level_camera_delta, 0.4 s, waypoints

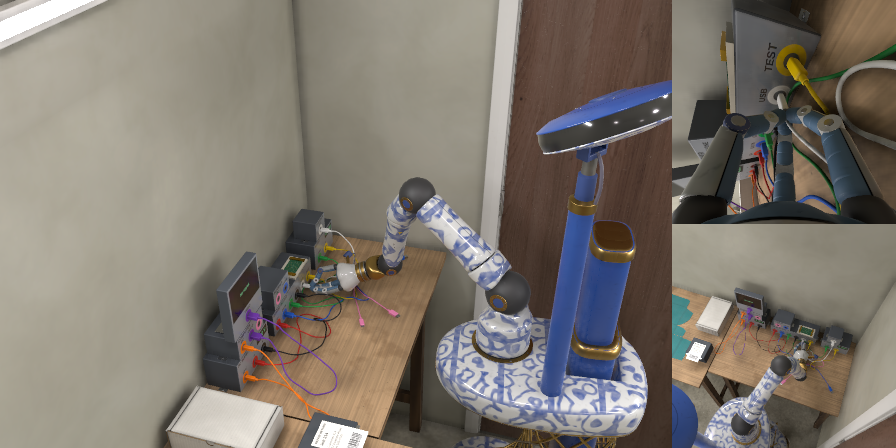R -125 1320 1712, -93 36 8, 32 89 -34, 0, tips 0 -5 143, 7 6 146, -3 4 147. Base. Camera 2189, -2 54 84, 100 4 0

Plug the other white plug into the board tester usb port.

R492501502500500500549t500528478i464476460m539476455 B500500500
